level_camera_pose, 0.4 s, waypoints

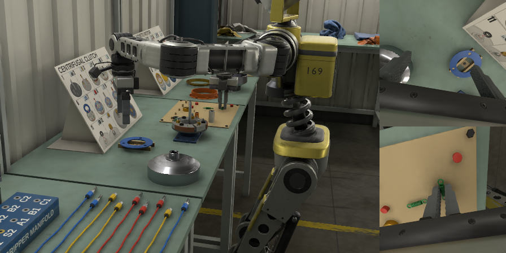R 150 546 1973, 0 100 0, 98 0 -19, 10. L -185 424 1414, 0 100 0, -25 0 97, 110. Base. Camera 560, 1 31 95, 100 -3 0
R538636743500600500598500481010 L454606604500600500475500597110 B500500500

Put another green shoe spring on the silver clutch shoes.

R538635743500600500598500481000
